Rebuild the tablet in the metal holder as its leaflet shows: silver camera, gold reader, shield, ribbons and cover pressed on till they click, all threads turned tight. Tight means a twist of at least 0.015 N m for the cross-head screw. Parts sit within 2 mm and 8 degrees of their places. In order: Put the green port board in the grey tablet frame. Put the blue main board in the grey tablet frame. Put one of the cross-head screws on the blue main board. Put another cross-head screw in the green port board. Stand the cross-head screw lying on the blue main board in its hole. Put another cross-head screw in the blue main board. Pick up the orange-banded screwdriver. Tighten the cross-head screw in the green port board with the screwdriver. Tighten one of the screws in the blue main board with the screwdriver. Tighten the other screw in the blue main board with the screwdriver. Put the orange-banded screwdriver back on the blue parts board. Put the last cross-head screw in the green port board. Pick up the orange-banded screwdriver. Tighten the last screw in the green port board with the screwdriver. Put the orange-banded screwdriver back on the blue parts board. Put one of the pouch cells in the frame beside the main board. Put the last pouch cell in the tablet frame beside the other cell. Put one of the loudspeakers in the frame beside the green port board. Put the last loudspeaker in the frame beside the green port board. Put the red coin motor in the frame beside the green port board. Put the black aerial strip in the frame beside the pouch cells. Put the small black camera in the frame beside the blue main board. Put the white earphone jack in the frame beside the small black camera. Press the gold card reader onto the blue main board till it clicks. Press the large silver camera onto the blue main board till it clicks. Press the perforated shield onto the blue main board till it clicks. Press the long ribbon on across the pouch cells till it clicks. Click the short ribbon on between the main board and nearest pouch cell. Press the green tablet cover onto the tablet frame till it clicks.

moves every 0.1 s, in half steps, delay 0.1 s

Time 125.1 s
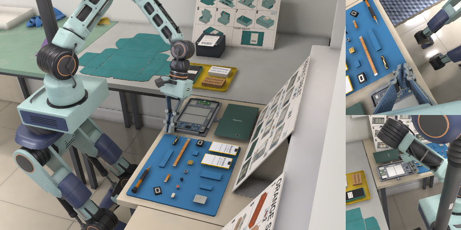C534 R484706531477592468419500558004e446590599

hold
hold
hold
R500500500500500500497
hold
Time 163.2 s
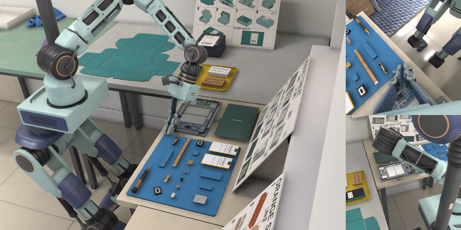C534 R484707531461586468436500577004e453601602

hold
hold
hold
hold
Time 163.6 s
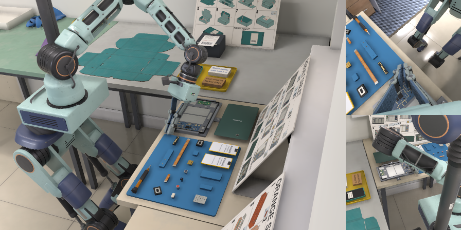C534 R484707531461586468436500577004e453601602

hold
hold
hold
hold
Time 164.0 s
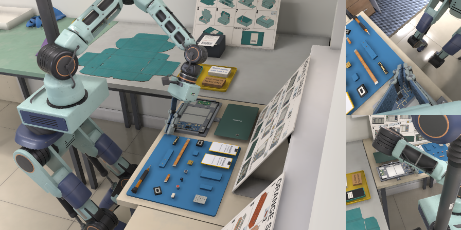C534 R484707531461586468436500577004e453601602

hold
hold
hold
hold
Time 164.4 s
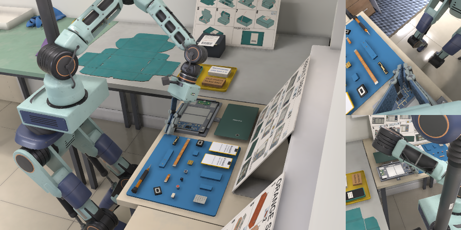C534 R484707531461586468436500577004e453601602

hold
hold
hold
hold
